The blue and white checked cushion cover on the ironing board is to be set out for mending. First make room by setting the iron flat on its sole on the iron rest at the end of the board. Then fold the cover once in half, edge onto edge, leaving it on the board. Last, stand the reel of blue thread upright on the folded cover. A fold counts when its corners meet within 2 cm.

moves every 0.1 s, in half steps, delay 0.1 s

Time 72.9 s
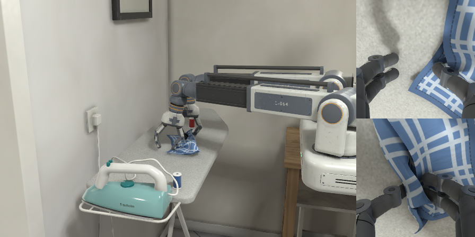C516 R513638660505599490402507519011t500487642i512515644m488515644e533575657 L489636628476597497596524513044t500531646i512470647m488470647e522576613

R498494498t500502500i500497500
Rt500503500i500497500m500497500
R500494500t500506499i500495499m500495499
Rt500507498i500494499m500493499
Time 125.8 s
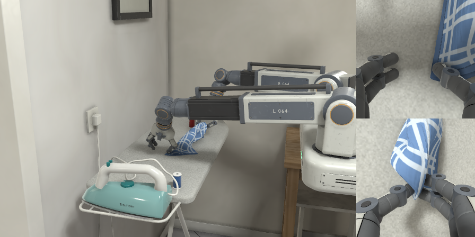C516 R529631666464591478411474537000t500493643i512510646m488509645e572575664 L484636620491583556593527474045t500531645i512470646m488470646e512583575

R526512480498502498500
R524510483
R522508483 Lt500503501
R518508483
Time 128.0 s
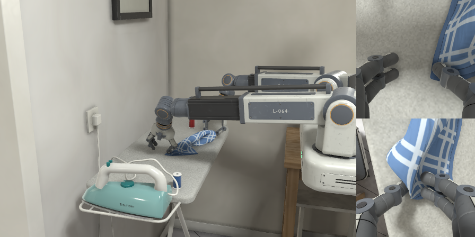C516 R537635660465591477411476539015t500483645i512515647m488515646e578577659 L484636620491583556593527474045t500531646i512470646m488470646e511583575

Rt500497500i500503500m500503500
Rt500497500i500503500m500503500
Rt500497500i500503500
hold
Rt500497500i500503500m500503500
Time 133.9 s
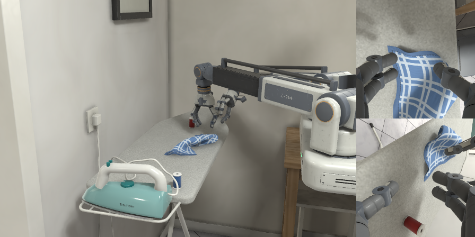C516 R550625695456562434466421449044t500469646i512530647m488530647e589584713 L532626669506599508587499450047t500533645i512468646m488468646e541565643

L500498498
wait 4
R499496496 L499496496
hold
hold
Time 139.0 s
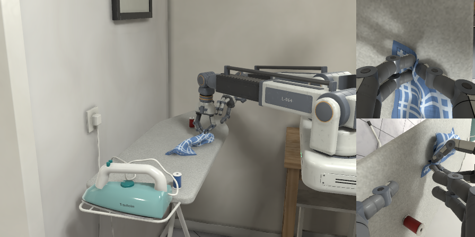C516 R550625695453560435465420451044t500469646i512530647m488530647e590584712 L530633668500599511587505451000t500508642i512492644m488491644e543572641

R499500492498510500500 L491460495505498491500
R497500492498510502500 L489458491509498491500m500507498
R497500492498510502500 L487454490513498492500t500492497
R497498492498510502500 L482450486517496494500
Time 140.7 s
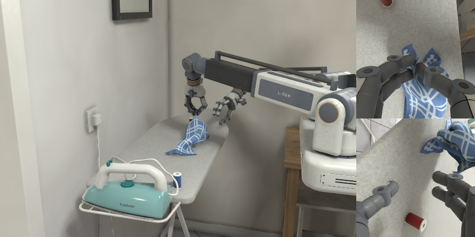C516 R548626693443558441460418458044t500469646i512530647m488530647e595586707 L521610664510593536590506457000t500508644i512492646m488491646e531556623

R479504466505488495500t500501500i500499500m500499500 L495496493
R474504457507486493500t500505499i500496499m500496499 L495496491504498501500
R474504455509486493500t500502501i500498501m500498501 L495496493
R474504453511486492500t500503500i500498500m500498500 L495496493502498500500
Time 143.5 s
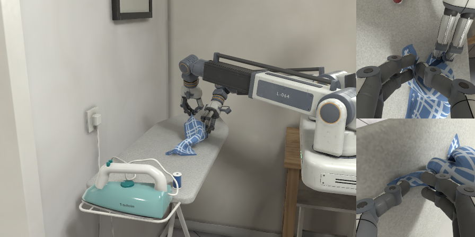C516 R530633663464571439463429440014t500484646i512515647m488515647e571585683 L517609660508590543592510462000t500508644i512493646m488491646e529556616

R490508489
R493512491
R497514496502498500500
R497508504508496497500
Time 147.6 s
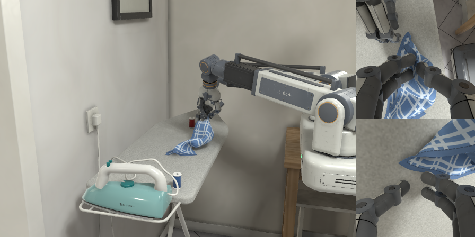C516 R527632671479588458462453421014t500484646i512515647m488515647e559576681 L534610649504593537586516452000t500508644i512493646m488491646e548556607

R502502473496506503500
R503504463494508503500
R503504459492508503500
R503506463494506503500
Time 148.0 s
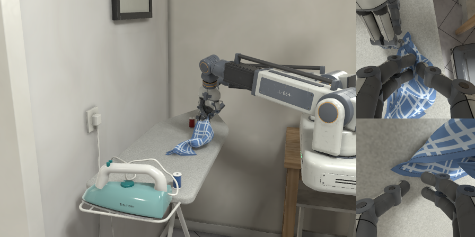C516 R527632666476587456459450424014t500484646i512515647m488515647e561577676 L534610649504593537586516452000t500508644i512493646m488491646e548556607

R504508471496504503500
R505508477
R504510483
R503512490
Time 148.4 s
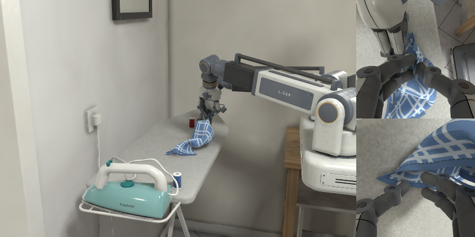C516 R527635660474585454458447426014t500484646i512515647m488515647e563580672 L534610649504593537586516452000t500508644i512493646m488491646e548556607

R500512498
R495506507 L500498498
R490500513
R486498518 L498498500
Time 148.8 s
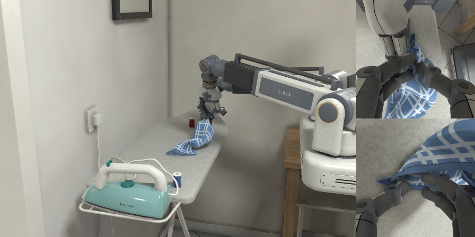C516 R527637660474585454458447426014t500484646i512515647m488515647e562581674 L534610649504593537586516452000t500508644i512493646m488491646e547556607

R486498518
R486498518
R486498518 L500498498
R484498516502498500500 L498498498
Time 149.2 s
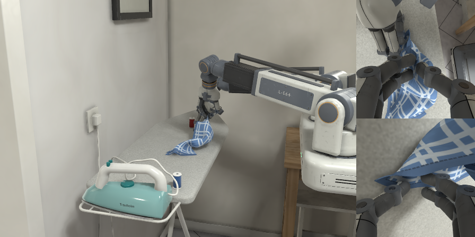C516 R523637665474585454458447426014t500484645i512515647m488515647e559582678 L533610649504593537586516452000t500508644i512493646m488491646e547556608

R482498515506494497500
R482498513510490497500t500499500 L498496500
R481498511511488494500
R479498511513486494500
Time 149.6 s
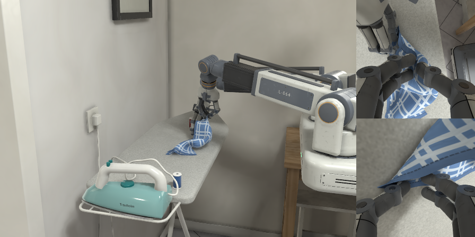C516 R520637668478588457461452422013t500484645i512515647m488515647e552580679 L533610649504593537586516452000t500508644i512493646m488491646e546556608

R479498511513486494500 L500498498
R481498509511488494500
R483498508512490496500 L500498498
R491498505508492497500
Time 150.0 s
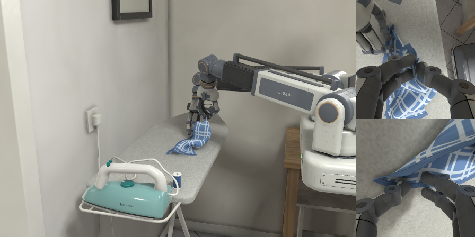C516 R515637670486592463467460414013t500484645i512515647m488515647e544578679 L532610649504593537586516452000t500508644i512493646m488491646e546556608

R498498500t500498501
R500498498500500500500
hold
hold
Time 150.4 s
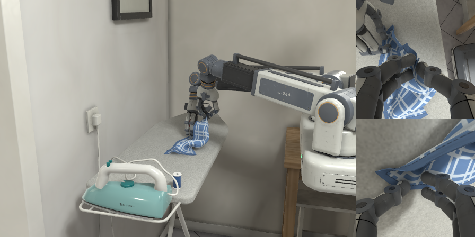C516 R514637671487593465468463413014t500484645i512515647m488515647e543578679 L532610649504593537586516452000t500508644i512493646m488491646e546556608

hold
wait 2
R500498498510496497500
R498500498521494493500
R494502497529492492500
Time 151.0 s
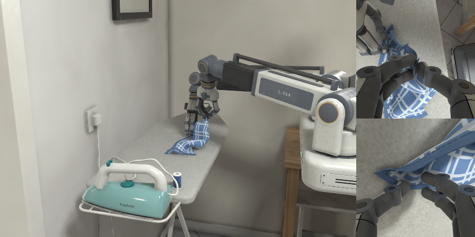C516 R514638671489594469469467411014t500484645i512515647m488515647e542577675 L532610649504593537586516452000t500508644i512493646m488491646e546556608

R493502495531490492500
R496500497523492493500t500497501
hold
R500498500
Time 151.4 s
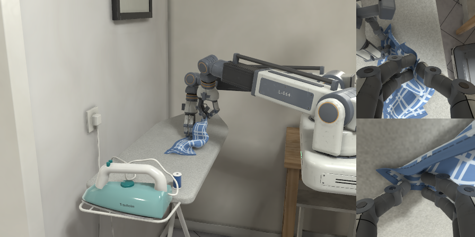C516 R513638671496599486473486405014t500484645i512515647m488515647e538576668 L532610649504593537586516452000t500508644i512493646m488491646e546556608

hold
hold
hold
L500496498502500500500
L500498498510500497500
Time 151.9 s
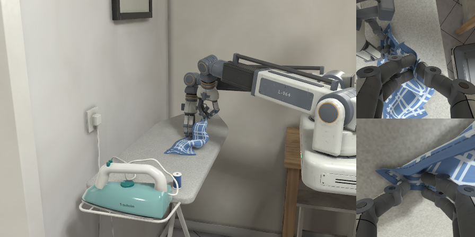C516 R513638671496599486473486405014t500484645i512515647m488515647e538576668 L532610649504593537586516452000t500508644i512493646m488491646e546556608

Rt500497501 L501498496520500495500
L501500496527500492500
R500498500502500500500 L501500496531502492500
R494500501508498499500 L499500496531502490500
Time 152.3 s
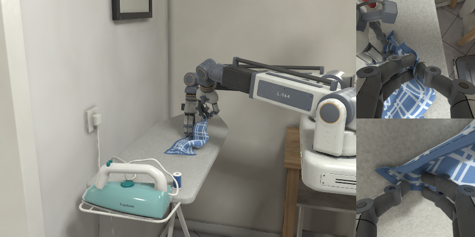C516 R513638671496599487473486405014t500484646i512515647m488515647e538576668 L532610650509584553587520454000t500508644i512493646m488491646e545561599

R488502502514496496500 L499500496529500492500
R484502504516494496500 L498500500522500495500
R482502504512492496500 L499500506512500496500
R481502507506490499500 L497500510
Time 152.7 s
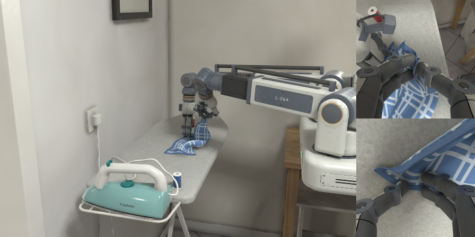C516 R510639672499600496477496403014t500483646i512515647m488515647e534576664 L532610650512575566588523458000t500508644i512493646m488491646e543566593

R479500509502490500500 L498502512
R479500509500490500500 L498504514
R479500509500488500500 L498504512
R479500509500488502500t500498500
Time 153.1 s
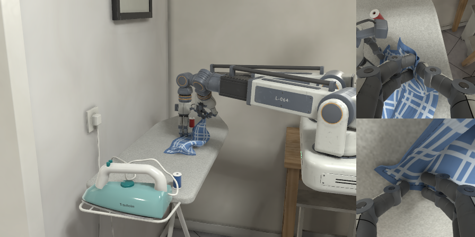C516 R506639674500600497484497401014t500483646i512515647m488515647e529576666 L531611653513574566588523458000t500508644i512493646m488491646e542567596

R477500507500490502500
R477500507500490500500
R477500507500490500500
R477500507500490500500 Lt500488494
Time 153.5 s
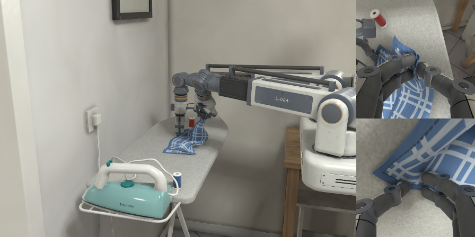C516 R501639676500600497492497400013t500485644i512515647m488515647e524576667 L531612653512574566588523458000t500508644i512493646m488491647e542567596

R479500507500490502500
Rt500497502
Rt500501501
R500500498t500502500
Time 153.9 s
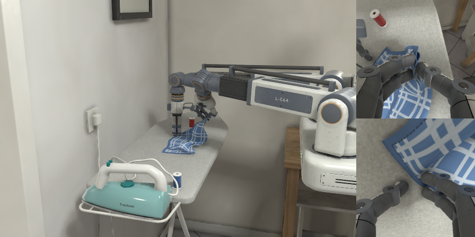C516 R498639677499600497496497400015t500483646i512515647m488515647e522576668 L531611653513574566588523458000t500508644i512493646m488491646e542567596

hold
hold
R502500498
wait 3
R504488499i500499499
R506474501t500501499
R512466500498500500500t500501500
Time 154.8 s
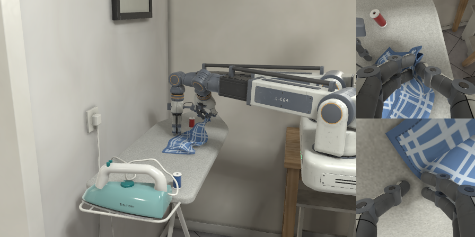C516 R498638677499600497496497400014t500484646i512515646m488515647e522575668 L531612653513574566588523458000t500508644i512493646m488492646e542567596

R518468500496500501500t500499500i500501500
R528476498488504502500t500499500i500501501
R536484495480508501500
R542490494476510501500
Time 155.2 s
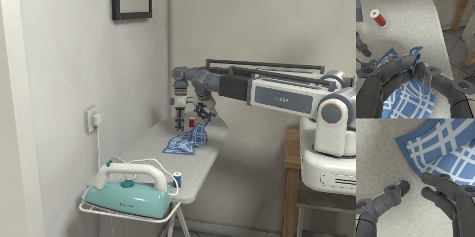C516 R504632677498599489493489401015t500484645i512515647m488515647e527570672 L531611653513574566588523458000t500508644i512493646m488492646e542567596

R544494494478510501500
R540496495480508503500
R532496496482508502500
R520496495
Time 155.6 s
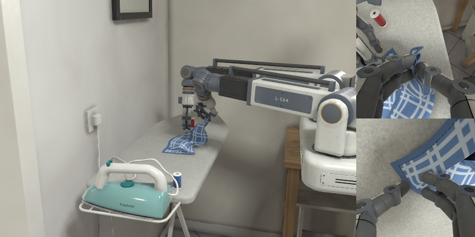C516 R511631676496597474487474404015t500483645i512515647m488515647e536571678 L531611653513574566588523458000t500508644i512493646m488492646e542567596

hold
hold
hold
R505508493
R508518487
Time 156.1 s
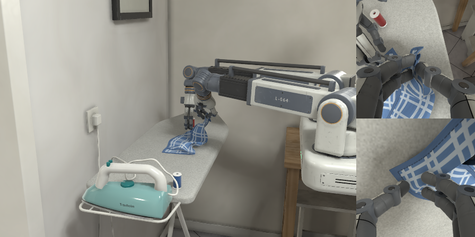C516 R512631676496596473486473405015t500483645i512515647m488515647e537572678 L531611653513574566588523458000t500508644i512493646m488492646e542567596

R508522485
R506520487 L502498500
R505518493 L501502506502500500500
R502514498 L500506514504498497500
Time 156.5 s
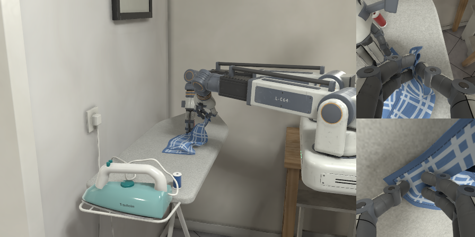C516 R514636673496596473486473405015t500483645i512515647m488515646e538576676 L531612654513574566588523458000t500508644i512493646m488492646e542567596

R499506506 L498508516
R494500513 L498506516504498497500
R492498517t500500501 L500506516504498497500
R492498517 L500508518504498497500
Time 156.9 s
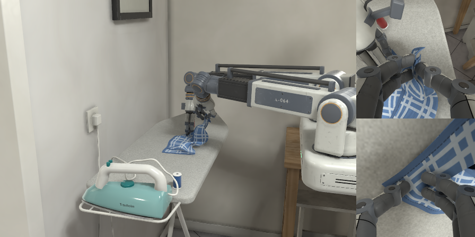C516 R513638674496596473486473405014t500484645i512515647m488515646e537577678 L530613657513573567589522459000t500508644i512493646m488492646e541569598

R490498517t500499501 L500508518504498497500
R488498516 L498508516504496497500
R488498514t500497501 L498508516504496497500
R488498514 L498508516503498496500
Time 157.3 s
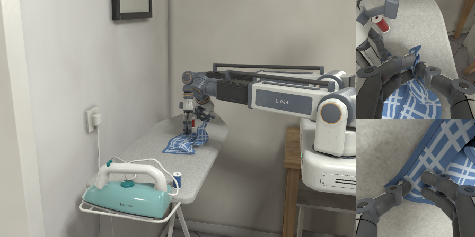C516 R510638679496596473486473405012t500486645i512515647m488515646e534577682 L530616661513571570590521462000t500508644i512493646m488492646e540572601

R486498514 L500508516501498496500
R483498512t500497501 L498508516502498498500
R485498510t500496501 L500508516504498497500
R487498510 L500506514504498497500
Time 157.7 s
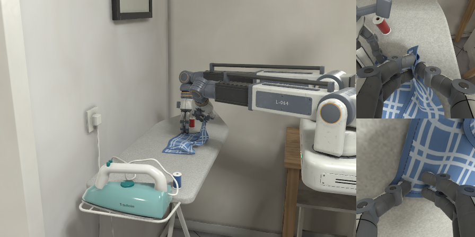C516 R507638681496596473486473405013t500485645i512515647m488515646e531577685 L529618665514569571591519463000t500508644i512493646m488492646e539575604

R493498505 L501502508
hold
R500498500
Rt500497501
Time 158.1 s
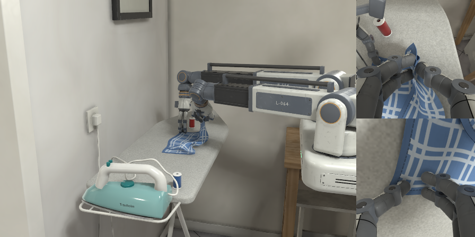C516 R506638683496596473486473405014t500484645i512515647m488515646e530577686 L529619667514568572592519464000t500508644i512493646m488492646e538576605

hold
hold
R502482498
R502464498
R502448498t500499500
